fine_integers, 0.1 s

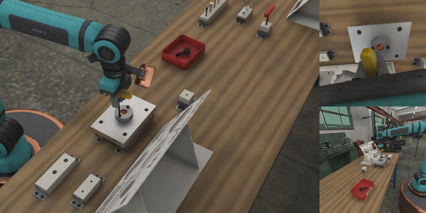R 468 319 149, 0 0 -100, -53 85 0, 17. Camera 1228 -81 1041, -55 41 -73, 58 82 2
46818,31897,14877,8575,-30216,-67,1740

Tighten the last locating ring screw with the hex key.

46755,32124,14653,-91,-31411,-53,103
